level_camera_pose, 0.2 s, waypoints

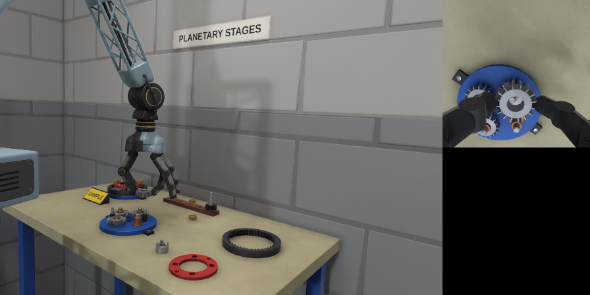R -224 246 981, 0 100 1, 100 0 -5, 42, tips 0 -35 175, 30 95 176, 0 31 178, -30 95 176. Base. Camera 348, 1 11 99, 100 -5 0
R444562495500600501600500495042t500500500i500500500m500500500r500500500 B500500500

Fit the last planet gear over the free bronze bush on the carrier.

R444562490500600501598500479028t500520494m500471490
